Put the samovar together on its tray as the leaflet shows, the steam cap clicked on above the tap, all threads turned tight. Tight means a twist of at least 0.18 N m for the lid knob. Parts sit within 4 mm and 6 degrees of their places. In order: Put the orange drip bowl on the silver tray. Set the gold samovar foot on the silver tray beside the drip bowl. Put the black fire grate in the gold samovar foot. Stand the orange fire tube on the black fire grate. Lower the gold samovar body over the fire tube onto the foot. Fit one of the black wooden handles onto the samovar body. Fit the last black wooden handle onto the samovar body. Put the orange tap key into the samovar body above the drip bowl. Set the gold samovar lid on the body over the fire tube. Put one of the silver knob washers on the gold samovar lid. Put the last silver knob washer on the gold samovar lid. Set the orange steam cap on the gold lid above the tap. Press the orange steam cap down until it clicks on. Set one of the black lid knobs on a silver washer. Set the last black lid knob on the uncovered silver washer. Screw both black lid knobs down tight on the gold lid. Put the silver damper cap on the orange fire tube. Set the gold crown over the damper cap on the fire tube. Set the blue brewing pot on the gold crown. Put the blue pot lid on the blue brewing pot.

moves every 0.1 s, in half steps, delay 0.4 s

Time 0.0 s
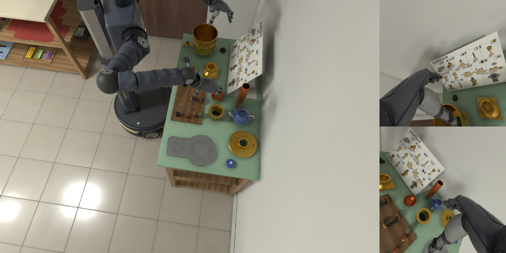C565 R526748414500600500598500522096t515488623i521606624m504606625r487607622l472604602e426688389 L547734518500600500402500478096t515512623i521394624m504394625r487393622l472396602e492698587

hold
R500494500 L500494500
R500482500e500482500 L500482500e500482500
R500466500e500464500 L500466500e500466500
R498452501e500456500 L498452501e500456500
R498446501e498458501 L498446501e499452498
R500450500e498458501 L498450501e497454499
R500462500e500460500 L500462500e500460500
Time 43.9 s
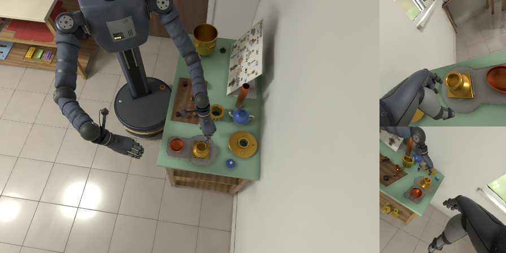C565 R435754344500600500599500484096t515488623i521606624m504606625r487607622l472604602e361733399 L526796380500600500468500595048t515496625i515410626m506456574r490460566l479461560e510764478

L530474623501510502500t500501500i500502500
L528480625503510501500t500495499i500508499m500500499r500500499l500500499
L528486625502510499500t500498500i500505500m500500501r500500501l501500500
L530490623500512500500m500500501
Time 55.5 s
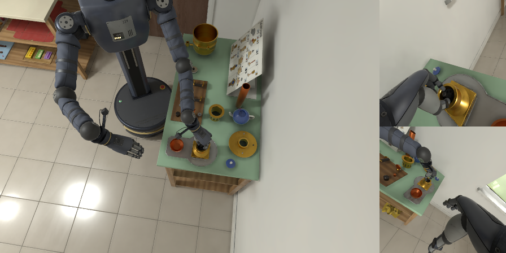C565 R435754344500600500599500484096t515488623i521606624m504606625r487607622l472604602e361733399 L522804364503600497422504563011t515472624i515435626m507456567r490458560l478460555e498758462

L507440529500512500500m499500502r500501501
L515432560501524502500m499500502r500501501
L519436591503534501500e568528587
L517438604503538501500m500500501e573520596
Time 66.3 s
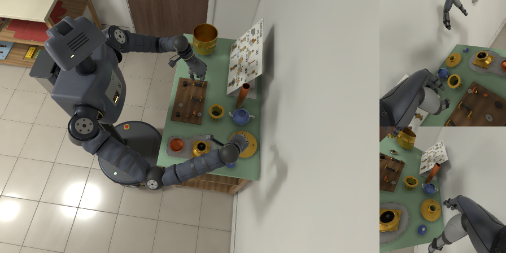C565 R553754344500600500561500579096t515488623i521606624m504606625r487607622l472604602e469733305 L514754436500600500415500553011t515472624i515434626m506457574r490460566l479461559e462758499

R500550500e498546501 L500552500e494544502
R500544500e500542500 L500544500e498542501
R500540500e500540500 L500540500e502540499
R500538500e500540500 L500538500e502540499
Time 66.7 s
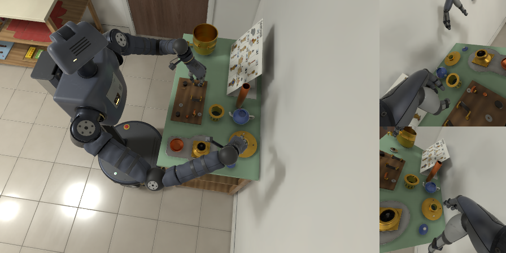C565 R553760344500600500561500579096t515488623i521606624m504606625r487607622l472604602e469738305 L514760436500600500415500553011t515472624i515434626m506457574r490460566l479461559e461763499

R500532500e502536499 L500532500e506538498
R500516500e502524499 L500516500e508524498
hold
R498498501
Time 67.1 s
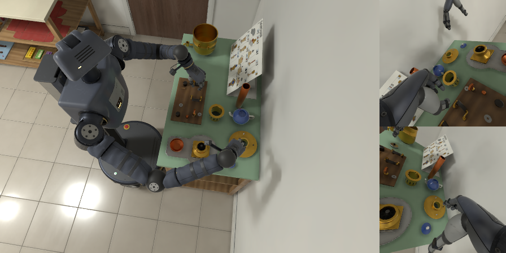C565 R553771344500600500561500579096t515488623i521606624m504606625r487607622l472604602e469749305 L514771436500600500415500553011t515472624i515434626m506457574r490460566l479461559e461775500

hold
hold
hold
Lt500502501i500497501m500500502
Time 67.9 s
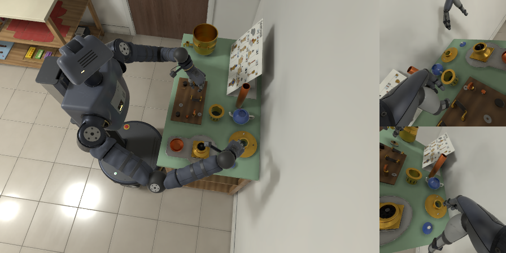C565 R553773344500600500561500579096t515488623i521606624m504606625r487607622l472604602e469752305 L514773436500600500415500553012t515472624i515434626m506457574r490460566l479461559e462778499

Lt500519497i506485497m502457517
Li504493498m502476501
Lm502490499
R499500498 Lt500498501i501502501m501499499
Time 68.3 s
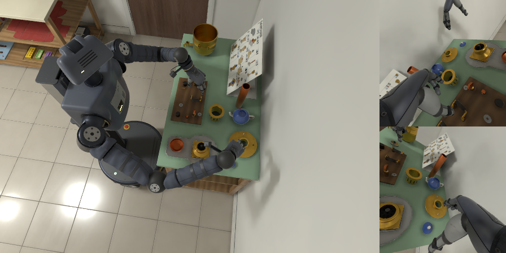C565 R553773344500600500561500579096t515488623i521606624m504606625r487607622l472604602e469752305 L514773436500600500415500553077t515502625i520402626m504420624r490460566l479461559e462778499

R476494485500504500500 L528494501500502500500t500490501i500513501m500511500
R444488464500508500500 L566486502500504500500t500484501i500515501m500512500
R419484444500512500500 L597478502500504500500t500487501m500512500
R403480435500514500500 L616472502500506500500i500502500m500505500
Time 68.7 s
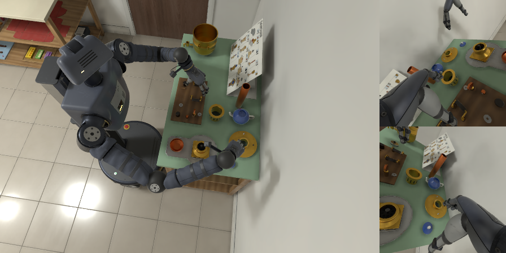C565 R553773344500600500561500579096t515488623i521606624m504606625r487607622l472604602e469752305 L514773436500600500415500553096t515512623i524395624m506396625r490460566l479461559e462778499

R394478434500514500500 L624472506499506498500i500503500m500505500
R392476434501516502500 L624472506499506498500t500499498
R394476434501516502500 L626472505499506498500t500504500i500502500m500503500
R394478432501514502500 L626470505501506497500t500502500m500501500
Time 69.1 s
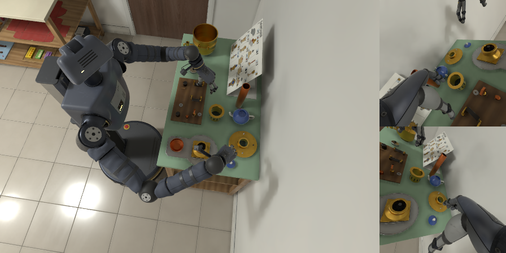C565 R537770334501600500567500574096t515488623i521606624m504606625r487607622l472604602e456757291 L533769436499600500417499556071t515496627i524410626m506410625r490460566l479461559e472772494

R399480434501514502500 L620472505501506497500t500499500m500501500
R406480438501514502500 L611474504t500491500i500503500m500503500r500500498l500500499
R420480448501512502500 L592482504499504496500t501486500i500506500m500506499r500500497l501500497
R440486463501508502500 L554496503t501486500i499507500m500506499
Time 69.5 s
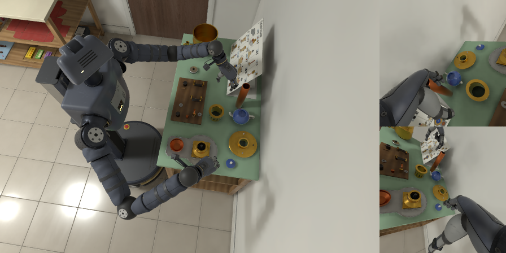C565 R517766321501600500575499567096t515488623i521606624m504606625r487607622l472604602e440757279 L557764437499600500419499559070t515498625i524412626m506413625r490460566l479461559e482763487

R458490474501506502500 L526508502t500503499i500498499m500497500r500500501l500500501
R465492478501506502500e441438481 L516512503501500497500i500496500l500500502
R465492478e438440484 L513512502
R466492480500504500500e454480496 L513510500l500500501
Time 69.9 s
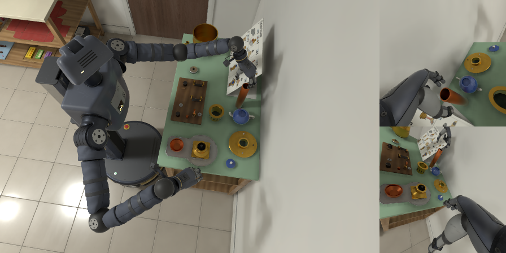C565 R497761308501600500581499559096t515488623i521606624m504606625r487607622l472604602e412747266 L579760438499600499422500562053t516486625i524417626m506418625r490460564l479460557e494745475

R461492477500506500500e469536508 L513508500m500499500
R449490466500508500500e473578519 L508508499
R446490465501508502500
R468494479
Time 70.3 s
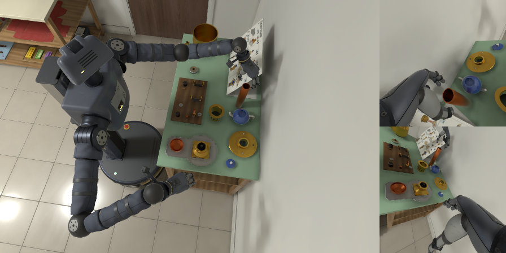C565 R490760304500600500583500556096t515488623i521606624m504606625r487607622l472604602e402737263 L582762438500600500422500562065t515493624i524413626m506413625r490460566l479461559e494744473

hold
R500498500498500501500
L503502501
R500500500
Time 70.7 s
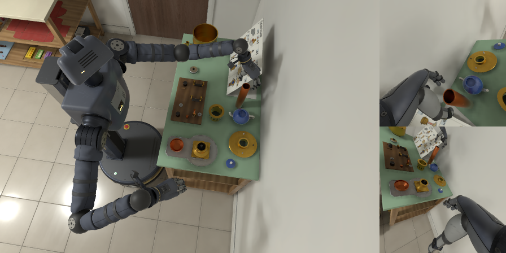C565 R480758298500600501586499552096t515488623i521606624m504606625r487607622l472604602e396751267 L583763438500600500422500563066t515494624i524413626m506413625r490460566l478461559e495744472

L500498500500502500500
hold
hold
R500500500
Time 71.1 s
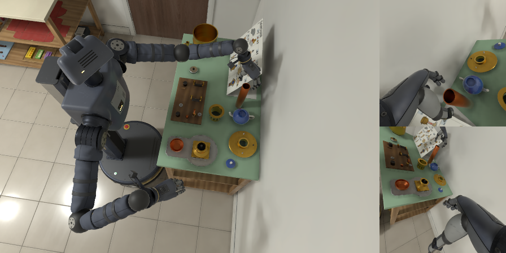C565 R480758298500600500586500552096t515488623i521606624m504606625r487607622l472604602e396751267 L584763438500600500422500562066t515494624i524413626m506413625r490460566l478461559e495744472

hold
L498500501
L499500503
hold
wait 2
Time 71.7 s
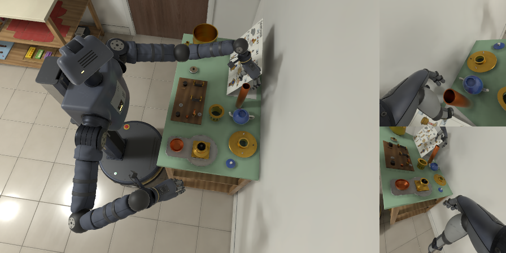C565 R480758297500600500586500552096t515488623i521606624m504606625r487607622l472604602e396751267 L583763438500600500422500563066t515494624i524413626m506413625r490460566l478461559e495743472

L500516500
L500534500
L500546500
L500544500500498500500
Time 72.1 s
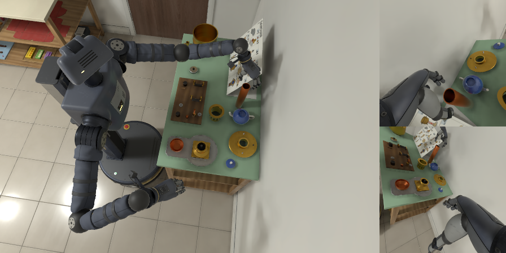C565 R480758297500600500586500552096t515488623i521606624m504606625r487607622l472604602e396751267 L583763439500600500422500563066t515494624i524413626m506413625r490460566l478461559e495743472

L498536501
L498524501
L500514500
hold
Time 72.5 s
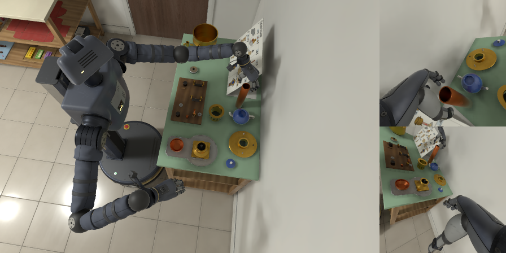C565 R480758298500600500586500552096t515488623i521606624m504606625r487607622l472604602e396751267 L584772439500600500422500563066t515494624i524413626m506413625r490460566l478461559e493748472

hold
hold
Lt500491500i500507499m500508500
Lt500487500i500510499m500512500
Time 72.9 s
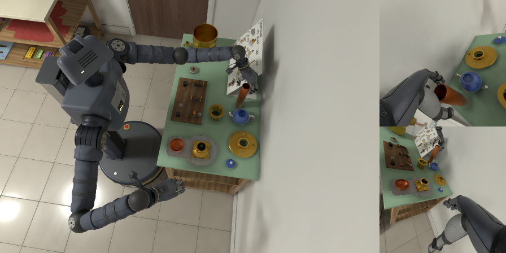C565 R480758297500600500586500552096t515488623i521606624m504606625r487607622l472604602e396751267 L583775439500600500422500562066t515494624i524413626m506413625r490460566l478461559e493750473

Lt500487500i500511500m500512500
Lt500489500i500512500m500512500
Lt500491500i500511500m500505500
Lt500500499i500500499m500501500
Lt501491498i499501499m500503498r500500499l501500499
Lt502483496i499505498m500507497r500500497l501500497
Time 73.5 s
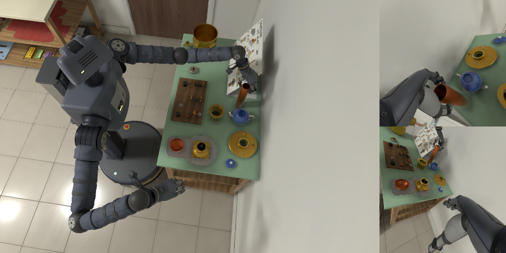C565 R480758297500600500586500552096t515488623i521606624m504606625r487607622l472604602e396751267 L583775439500600500422500562043t515482624i524423625m506424625r490460566l478461559e493750473

L490484495t502481496i499508499m500509497
L471456488500502500500t501481496i499510499m500511497r500500497
L446432478r500500497l500500498
L419422465500504500500l500500498
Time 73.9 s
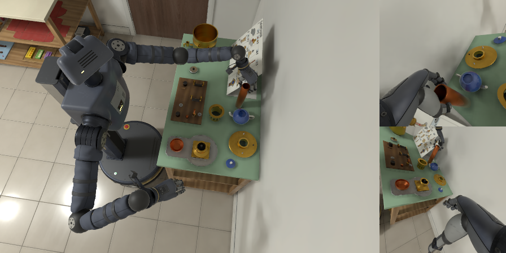C565 R480758297500600500586500552096t515488623i521606624m504606625r487607622l472604602e396751267 L583775439500600500422500562041t515481624i524425625m506426625r490460566l479461559e493750473

L406426457500506500500r500500497l500500498
L402432450r500500497l500499498
L403442441499504503500
L403454429499506503500r500499498l500499498
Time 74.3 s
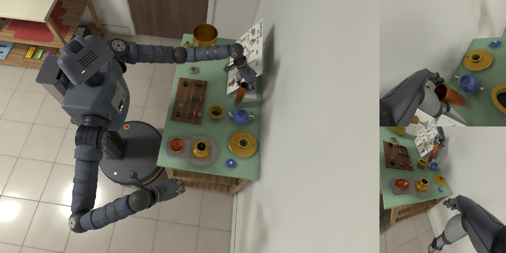C565 R480758298500600500586500552096t515488623i521606624m504606625r487607622l472604602e396751267 L575766435500600500423500563038t515479624i523426625m507427625r490460561l479460556e491753477

L408468417501506502500
L411480409501504502500
L417490401499504503500r499499499l500499499e507500464
L425496394498506501500e511492463
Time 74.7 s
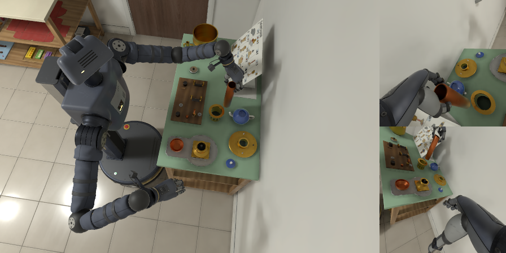C565 R480758298500600500586500552096t515488623i521606624m504606625r487607622l472604602e396751267 L554752424501600500425500566038t515479624i523426625m507427625r491460558l479460553e490756477

L437496390500506500500e515484449
L448498385500506500500r500499499e520464451
L456498380e525438460
L467498378498504501500e525424460
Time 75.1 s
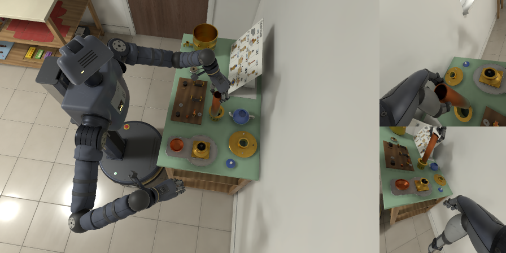C565 R480758297500600500586500552096t515488623i521606624m504606625r487607622l472604602e396751267 L536749403500600500427500568038t515479624i523426625m507427625r490459557l478459552e491756469

L477506396498504501500e515448449
L485520427e503486457
L491524459498502501500
L497512484
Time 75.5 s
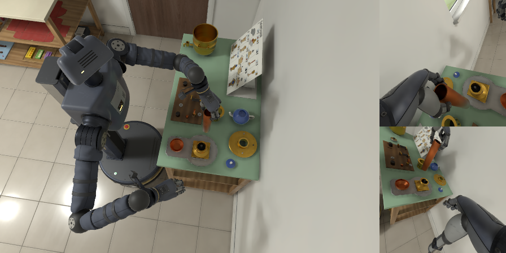C565 R480758297500600500586500552096t515488623i521606624m504606625r487607622l472604602e396751267 L526749381501600501429500571038t515479624i523426625m507427625r490458556l478458551e495749461

L499502496
L500498500
hold
hold
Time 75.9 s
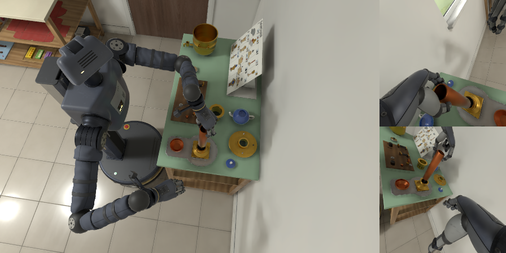C565 R480758297500600500586500552096t515488623i521606624m504606625r487607622l472604602e396751267 L522753364500600500431500572038t515479624i523426625m507427625r490458556l478458551e496743452

hold
hold
L501516502499500503500
L501530502495500504500
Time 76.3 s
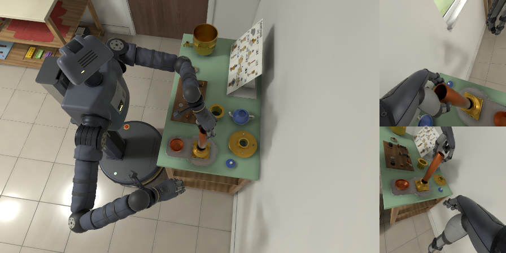C565 R480758297500600500586500552096t515488623i521606624m504606625r487607622l472604602e396751267 L522753363500600500431500573038t515479624i523426625m507427625r490458556l478458551e496743452

L501532502
L501526502
L500524500
L497520499
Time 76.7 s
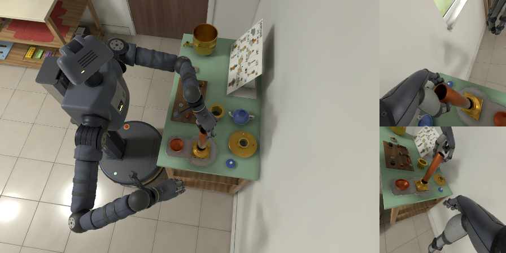C565 R480758297500600500586500552096t515488623i521606624m504606625r487607622l472604602e396751267 L522755364499600499431500573038t515479624i523426625m507427625r490458556l478458551e496746453

L497512499
hold
L501502502
hold
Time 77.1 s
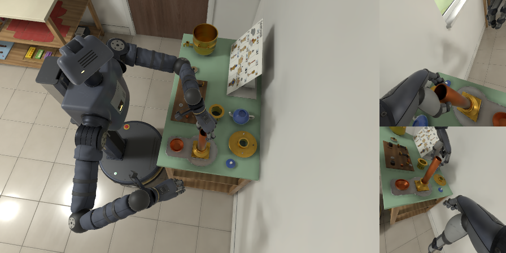C565 R480758297500600500586500552096t515488623i521606624m504606625r487607622l472604602e396751267 L522761364498600498431501573038t515479624i523426625m507427625r490458556l478458551e495749454

Lt501486497i500507499m499507498
Lt500495500i500502500m500503500
L500502500t500501500i500499500m500499500
Lt500502500i500498500m500498500
Lt500503500i500497500m500497500
Lt500504500i500496500m500496500
Lt500511500i500490500m500489500r500500503l500501501
Lr500501504l501503503
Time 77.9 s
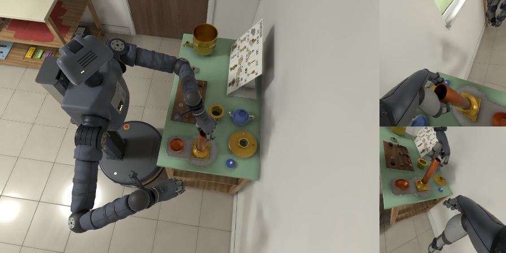C565 R480758297500600500586500552096t515488623i521606624m504606625r487607622l472604602e396751267 L522762364498600498431501573041t515481624i524425626m506426625r490458556l478458551e495750454

Lr500500505l501502505
Lr500500504l500501503
Lr500500504l500500502
Ll500500502
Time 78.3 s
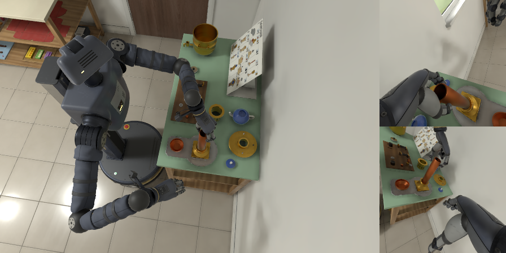C565 R480758297500600500586500552096t515488623i521606624m504606625r487607622l472604602e396751267 L522763364498600498431501573055t515488624i524418626m506418625r490458558l478459552e494750454

L500496500
L500478500r500500502
L500458500r500501501l500500502
L498452501r500501501
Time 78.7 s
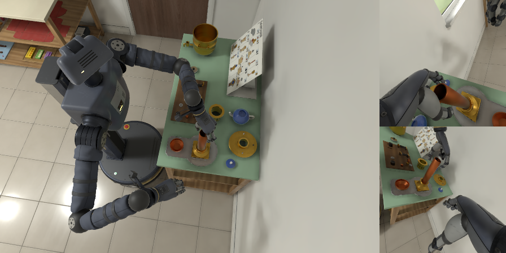C565 R480758297500600500586500552096t515488623i521606624m504606625r487607622l472604602e396751267 L522763363498600498431501573064t515493624i524414625m506414625r490458562l478461556e494750454

L498456501r500501501
L500474500l501500501
hold
hold
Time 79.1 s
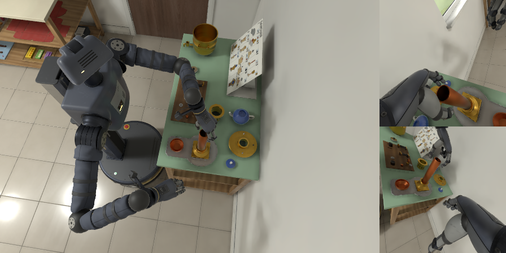C565 R480758297500600500586500552096t515488623i521606624m504606625r487607622l472604602e396751267 L522757364498600498431501572064t515493624i524414625m506414625r490459565l478461558e496746453

hold
hold
Li500499500
Lt500504501i499494501m500497501r500500503l500501501
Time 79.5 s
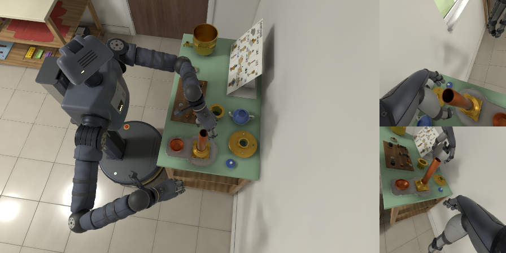C565 R480758297500600500586500552096t515488623i521606624m504606625r487607622l472604602e396751267 L522752363498600498431501573064t515493624i524414625m506414625r490460566l479461559e496744452

Lt500511501i498488501m499490501r499499525l501503514
Lt500516499i498483499m498484500r497475550l499491538
Lt500515498i498490498m498484499r495444551l494460547
Li499493498m499489499r498436530l491438530
Ll494447508
Lr502484498
Lr501494499l501490496
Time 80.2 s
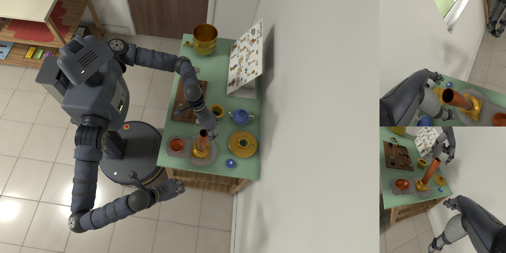C565 R480758297500600500586500552096t515488623i521606624m504606625r487607622l472604602e396751267 L522752363498600498431501573090t515506624i522399626m505402626r489451604l479461586e496744452

L499496521t500492501i500512501m500509500r500508500l501510504
L498492558497498499500t500488501i500511501m500512500r500512500l500508503
L497488594497498497500t500485501i500513500m500512500l500509504
L496486615496498495500t500487500i500511500m500512500r500511500l500511501
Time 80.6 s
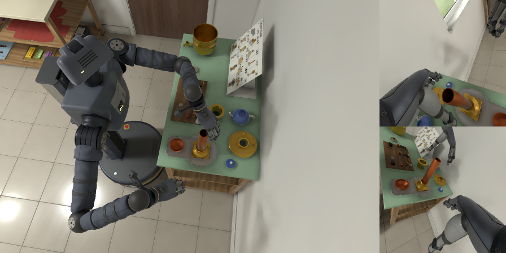C565 R480758297500600500586500552096t515488623i521606624m504606625r487607622l472604602e396751267 L522752363498600498431501573096t515512623i521394624m504394625r488396622l472401605e496744452

L494484624494498496500t500487500i500512500m500512500r500512500l500510500
L492484625494498496500t500487500i500513500m500512500r500512500l500505500
L494484624496498495500t500495500i500505500m500511500r500505500l500502499
L495486626496496495500t500496500i500505500m500505500r500505500e453502612
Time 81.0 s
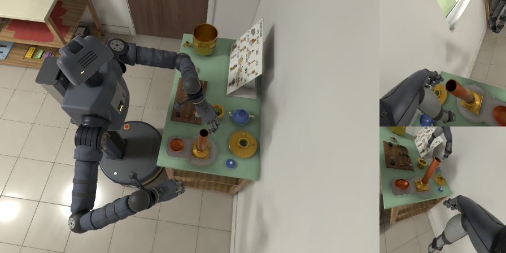C565 R480758297500600500586500552096t515488623i521606624m504606625r487607622l472604602e396751267 L521750378500600496430503572077t515499624i521408625m504406625r488407622l473411609e495747467

L495488626496496495500t500497500m500504500
L495488626496498495500t500495500i500504500m499500500
L494492624496498495500t500498500i500501500m500501500
L494494624496498495500t500495500i500503500m500502500
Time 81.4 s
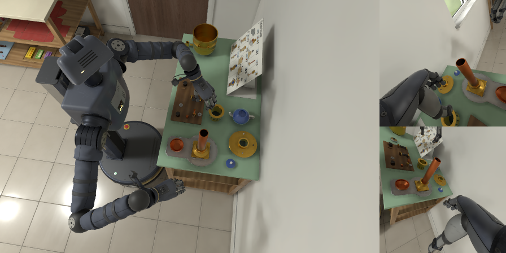C565 R480758297500600500586500552096t515488623i521606624m504606625r487607622l472604602e396751267 L520747404505600492429509570052t515487624i521420625m504420625r488419622l473420609e486749492

L494496624496498495500t500501500i500499500m500501500
L495498626496498495500t500501500
L494500616496498495500t500502500
L495502601496498495500
